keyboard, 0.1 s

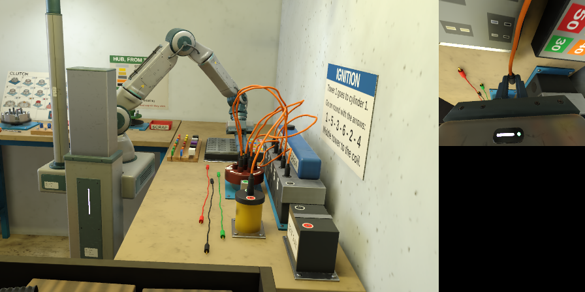R 113 445 1625, 12 87 -48, 97 0 23, 14. Base. Camera 512, 1 26 97, 100 -4 0

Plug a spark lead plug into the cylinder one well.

> r13 s2 i3 e3 j1 x14
